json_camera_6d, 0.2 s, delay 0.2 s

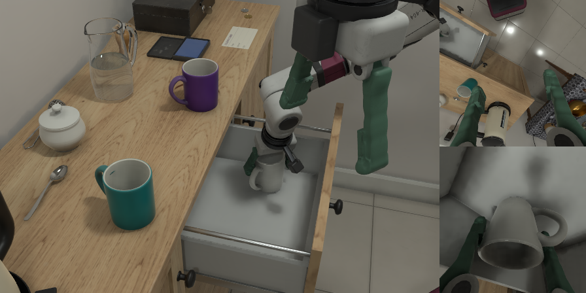R 119 45 1182, -6 55 83, -97 16 -18, 88. L 105 -20 460, 0 78 63, 49 55 -68, 100. Camera 1421, 0 -78 -63
{"right": {"position": [0.119, 0.045, 1.182], "rotation": [0.236, 0.817, -0.525, -0.970, 0.163, -0.182], "gripper": 0.088}, "left": {"position": [0.105, -0.020, 0.460], "rotation": [0.871, -0.310, 0.380, 0.491, 0.547, -0.679], "gripper": 0.100}}

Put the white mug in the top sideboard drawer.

{"right": {"position": [0.118, 0.051, 1.189], "rotation": [0.233, 0.819, -0.524, -0.970, 0.156, -0.188], "gripper": 0.100}, "left": {"position": [0.108, -0.020, 0.459], "rotation": [0.871, -0.309, 0.381, 0.490, 0.549, -0.677], "gripper": 0.100}}
